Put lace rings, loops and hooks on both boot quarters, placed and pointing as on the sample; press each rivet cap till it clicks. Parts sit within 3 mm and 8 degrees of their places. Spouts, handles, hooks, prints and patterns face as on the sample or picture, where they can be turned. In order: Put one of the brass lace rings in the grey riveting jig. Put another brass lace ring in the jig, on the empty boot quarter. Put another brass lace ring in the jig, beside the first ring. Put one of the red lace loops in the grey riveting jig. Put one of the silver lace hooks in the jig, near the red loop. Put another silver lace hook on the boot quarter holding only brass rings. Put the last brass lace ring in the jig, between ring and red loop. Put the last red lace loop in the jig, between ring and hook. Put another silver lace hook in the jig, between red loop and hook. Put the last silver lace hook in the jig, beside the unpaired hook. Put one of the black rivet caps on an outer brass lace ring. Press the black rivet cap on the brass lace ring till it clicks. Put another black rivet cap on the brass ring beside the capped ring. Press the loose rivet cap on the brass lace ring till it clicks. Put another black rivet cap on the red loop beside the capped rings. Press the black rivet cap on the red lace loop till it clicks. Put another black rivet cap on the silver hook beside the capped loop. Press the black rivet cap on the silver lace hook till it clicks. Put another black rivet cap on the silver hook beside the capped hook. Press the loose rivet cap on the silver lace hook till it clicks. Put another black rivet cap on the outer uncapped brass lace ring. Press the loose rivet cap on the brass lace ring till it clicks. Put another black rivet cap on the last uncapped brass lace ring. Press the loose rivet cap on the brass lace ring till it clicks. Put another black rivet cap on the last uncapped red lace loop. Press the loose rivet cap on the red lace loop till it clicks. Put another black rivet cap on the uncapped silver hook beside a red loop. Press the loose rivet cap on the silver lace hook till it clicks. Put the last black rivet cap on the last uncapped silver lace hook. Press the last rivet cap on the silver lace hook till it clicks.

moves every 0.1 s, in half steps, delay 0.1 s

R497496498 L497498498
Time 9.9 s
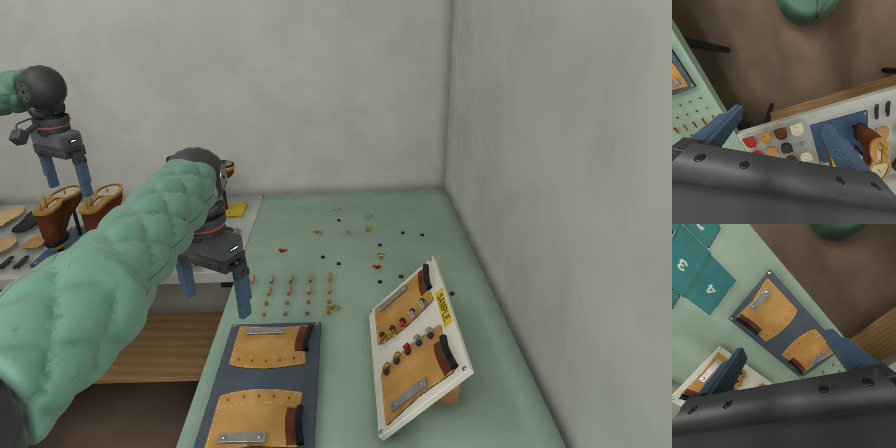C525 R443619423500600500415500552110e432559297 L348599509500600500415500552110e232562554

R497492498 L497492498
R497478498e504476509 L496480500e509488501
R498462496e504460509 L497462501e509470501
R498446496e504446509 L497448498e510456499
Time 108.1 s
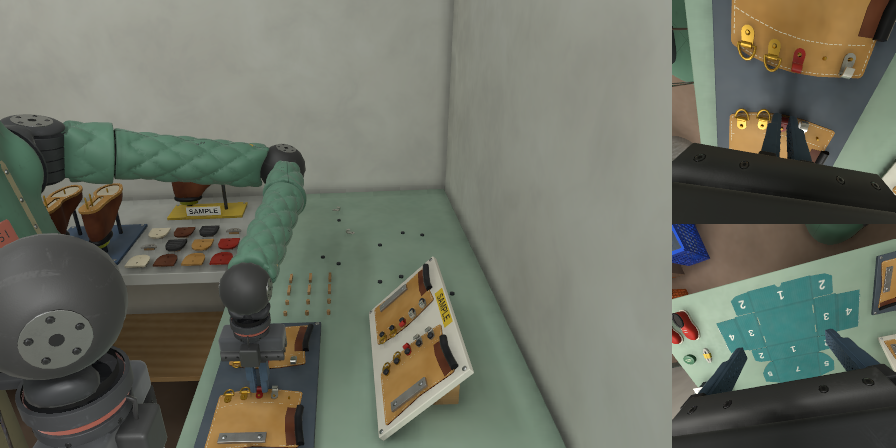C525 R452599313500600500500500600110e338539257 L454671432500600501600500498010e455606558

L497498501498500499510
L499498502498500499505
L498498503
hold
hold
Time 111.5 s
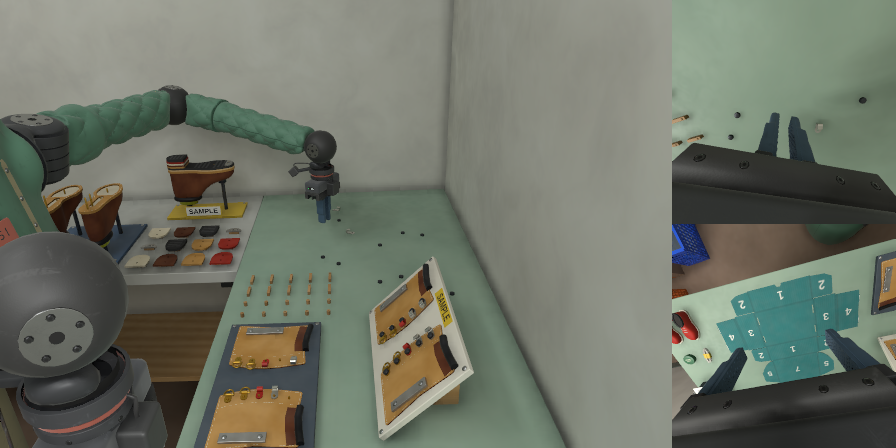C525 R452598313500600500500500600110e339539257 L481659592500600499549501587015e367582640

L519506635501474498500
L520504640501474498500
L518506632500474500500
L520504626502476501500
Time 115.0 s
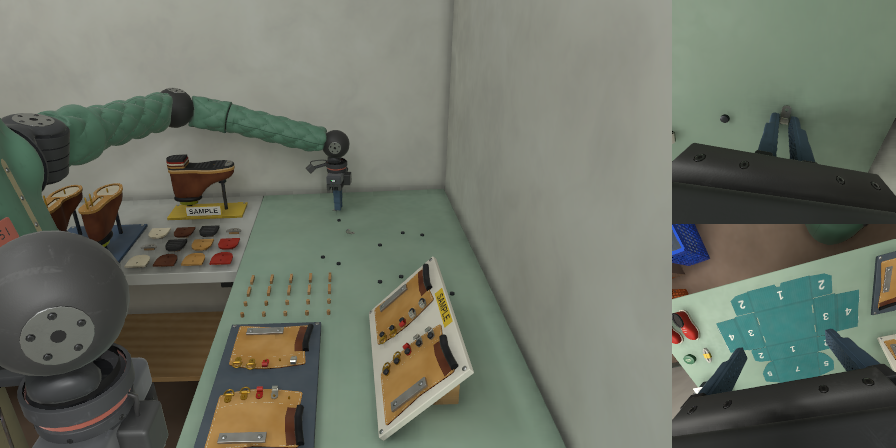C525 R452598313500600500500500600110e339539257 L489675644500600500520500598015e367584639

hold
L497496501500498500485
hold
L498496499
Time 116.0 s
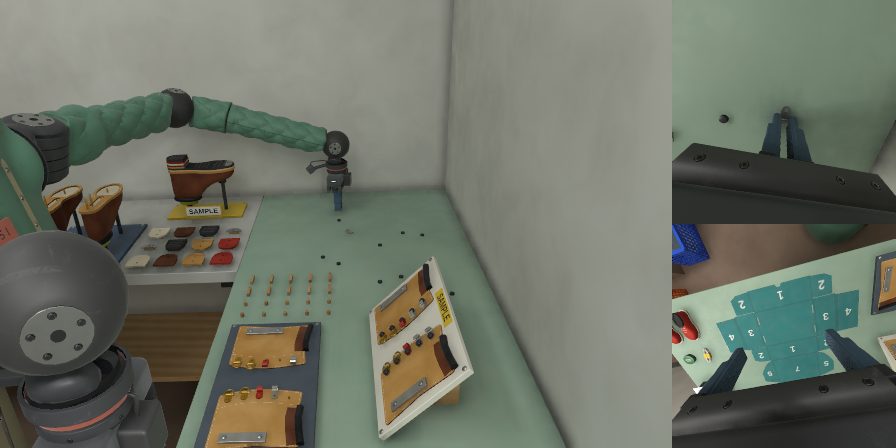C525 R452598313500600500500500600110e339539257 L489675644500600500519500598010e367584639

L493446470500506500500
L491446443502512501500
L488454414500518500500
L485468389500522500500
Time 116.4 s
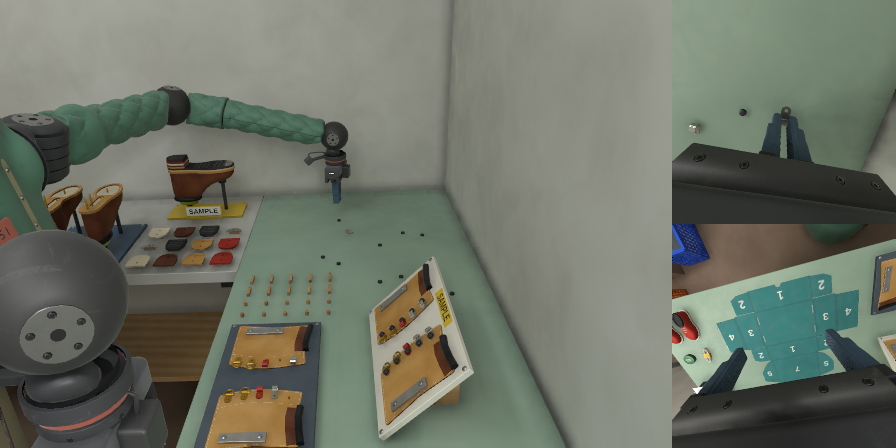C525 R452598314500600500500500600110e338539257 L488666638500600500523500597010e365582640

L482484375500526500500
L481494370500528500500
L481498365499528502500e522504495
L482496368497526501500e530500493
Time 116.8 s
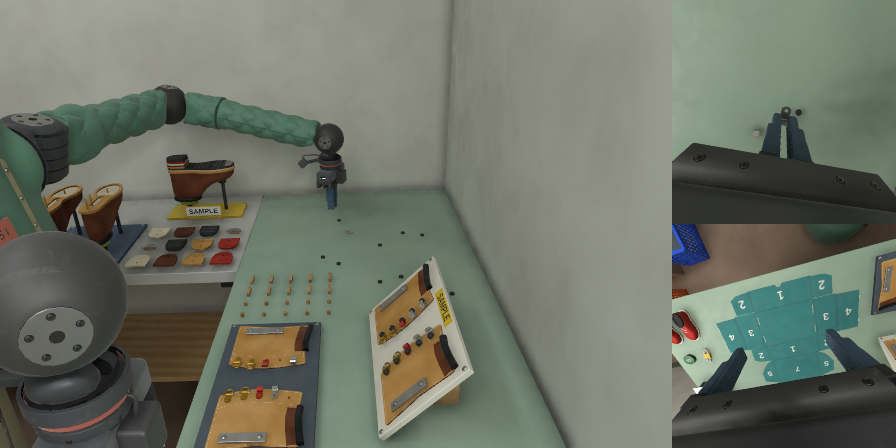C525 R452598313500600500500500600110e339539257 L485662613500600501540499591010e363582641

L481496365498528499500
L482498368500528500500
L482498368499528502500
L480498367499528502500
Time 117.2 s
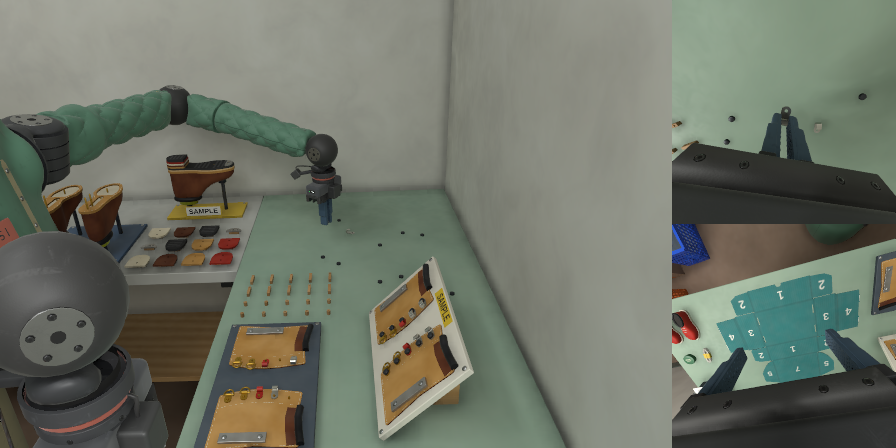C525 R452598313500600500500500600110e339539257 L481662586500600501558499582010e369583639

L480498367500528500500e563514478
L480498367500528500500e566510478
L482496368498526499500e572514472
L482498368497526501500e577518468
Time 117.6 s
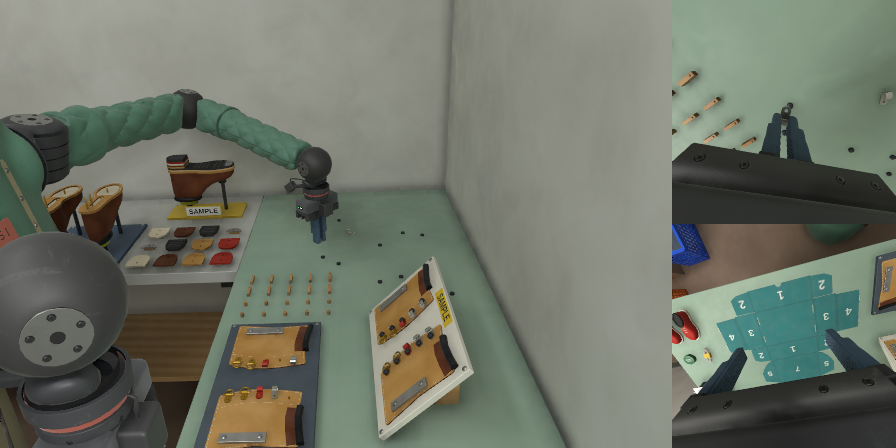C525 R452598313500600500500500600110e339539257 L477662558500600501573499568010e380585636

L480498367499528502500e587520460
L481498370500528500500e590518455
L481498370500528500500e590522451
L479498368498528499500e592522444
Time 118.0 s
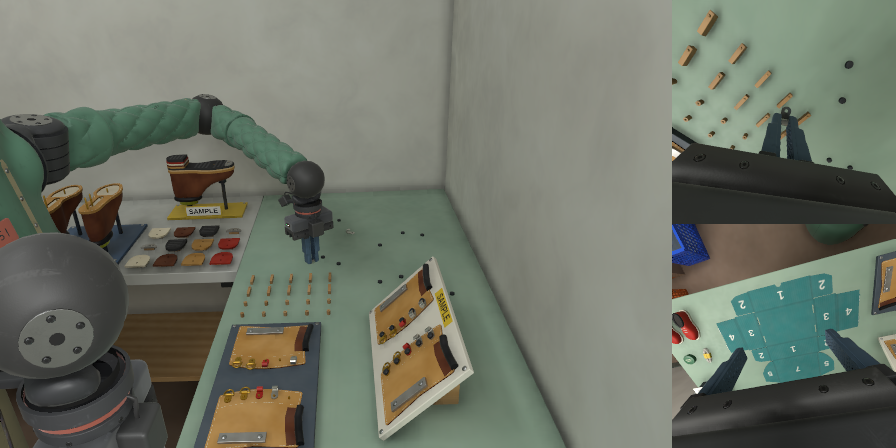C525 R452599313500600500500500600110e338539257 L473662530500600501585499553010e396588628

L481498370498528499500e598518434
L481498370500528500500
L482496368499528502500
L480498367499528502500
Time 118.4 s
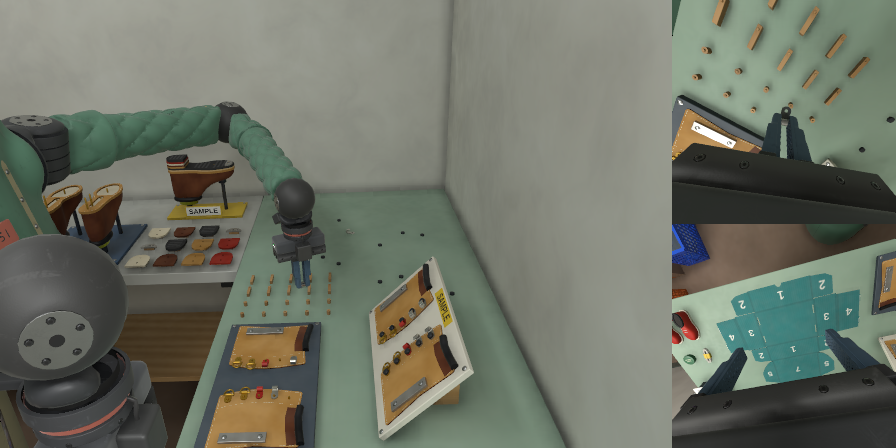C525 R452599313500600500500500600110e338540257 L469662503500600501594499534010e415592615

L479498368498528499500e595518406
L480498374498526499500e590512403
L482496382498524499500
L483498392500522500500
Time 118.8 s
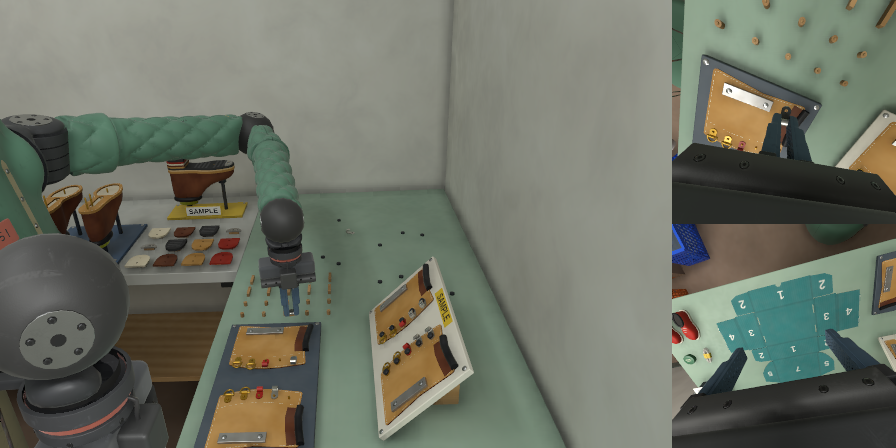C525 R452599313500600500500500600110e338539257 L465662475500600501599500515010e434595597

L485496408500520500500
L487498423500514500500
L491496443
L493500462
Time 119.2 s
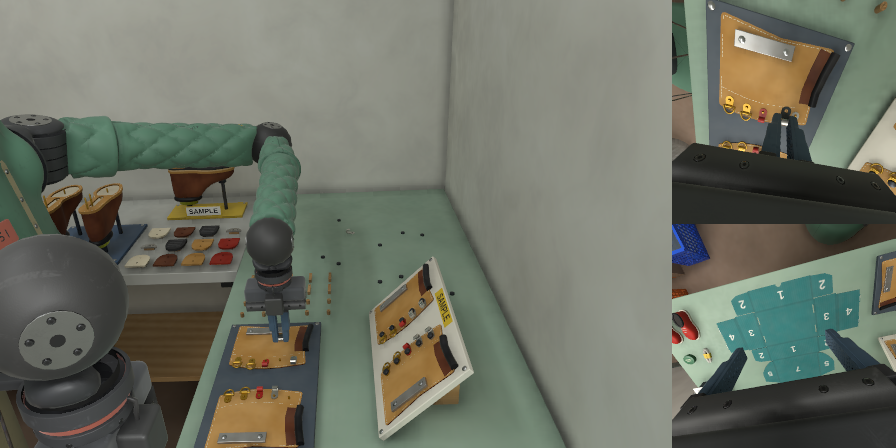C525 R452599313500600500500500600110e338539257 L462662455500600501600500501010e446598579

L495506485498500499500
L497510498
L499508502
L499504502
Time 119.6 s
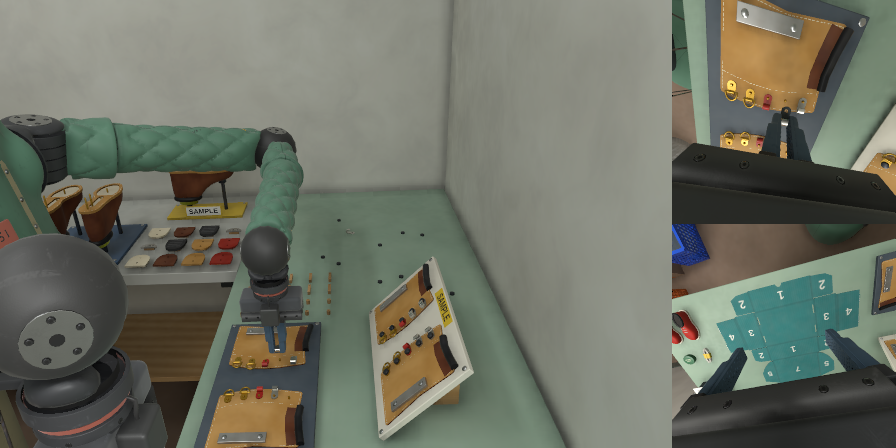C525 R452598313500600500500500600110e338539257 L461663449501600500600499501010e449600575

hold
hold
hold
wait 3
L497498505
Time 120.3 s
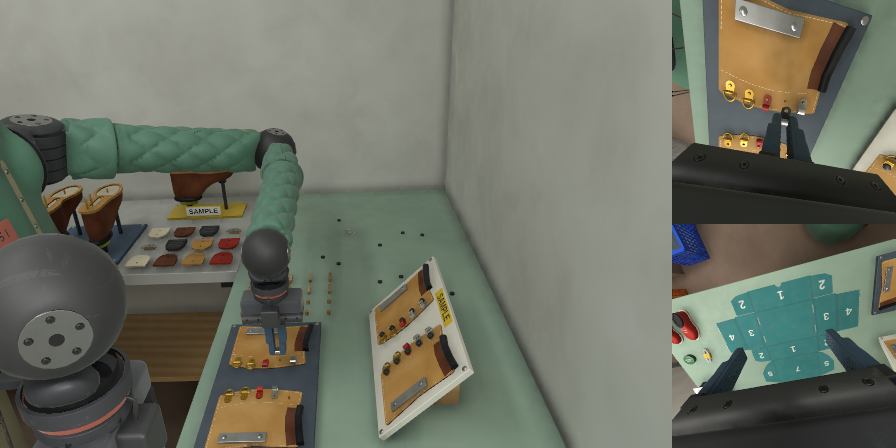C525 R452599313500600500500500600110e338539257 L461664449500600500600500501010e449600574

hold
L497498505
L498498503
hold
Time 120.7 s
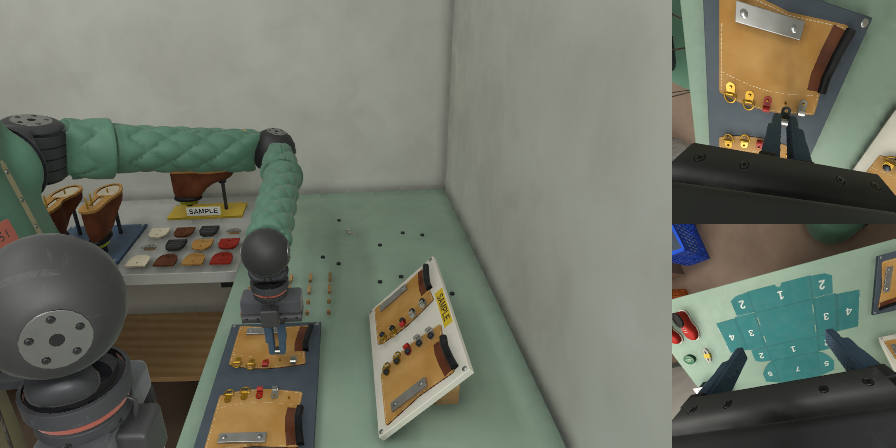C525 R452599313500600500500500600110e338539257 L461664450500600500600500501010e448600575

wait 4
L499508502
L498518503
L496524502e502510494
L499522502
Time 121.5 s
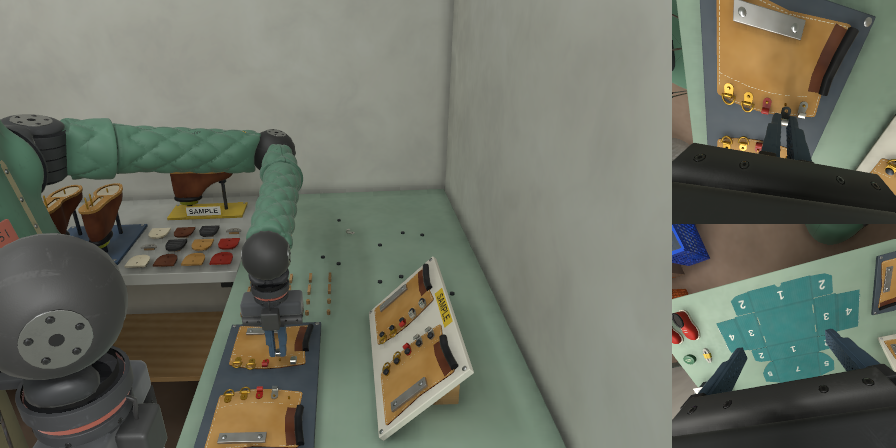C525 R452599313500600500500500600110e338539257 L461666450500600500600500501010e448602575

L499516502
L497512501
L497508501
L499506502
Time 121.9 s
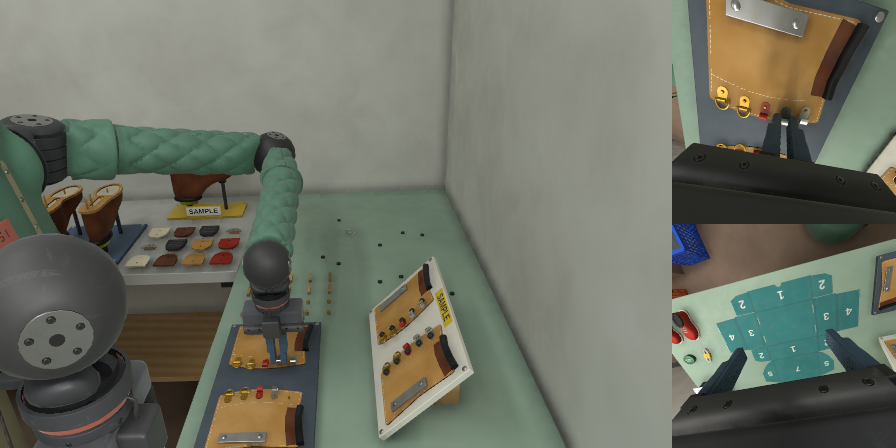C525 R452599313500600500500500600110e338539257 L461670450500600500600500501010e448603575

L499502502
hold
hold
L499498502500500500510
L499498502500500500506
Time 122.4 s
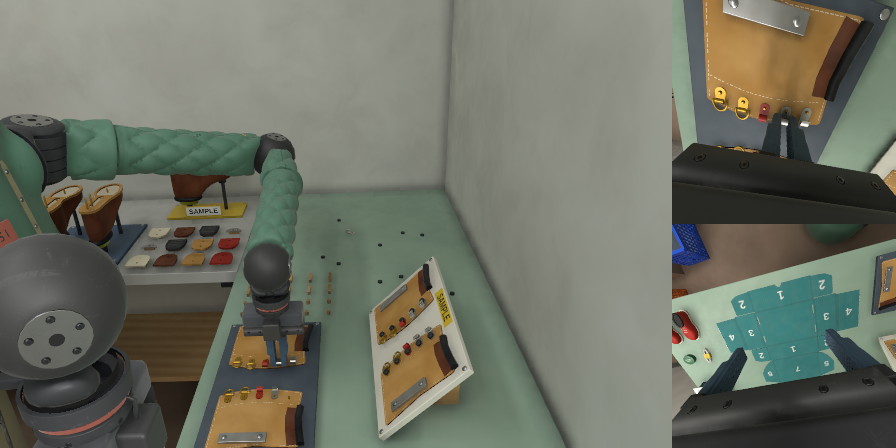C525 R452599313500600500500500600110e338539257 L461672450500600500600500501010e448604575

hold
hold
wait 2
L496488502
L496474502
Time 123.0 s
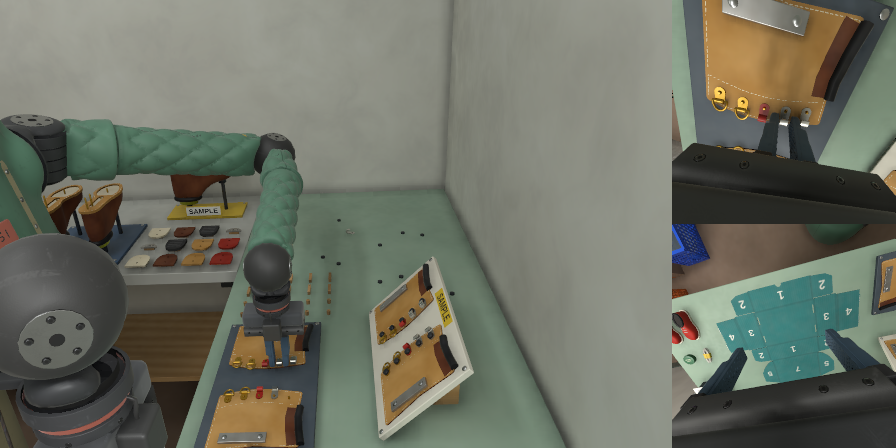C525 R452599313500600500500500600110e338539257 L461672450500600501600500501016e448604575

L500462514500498500500
L507458538500492500500
L514464568500484500500
L519476593500478500500
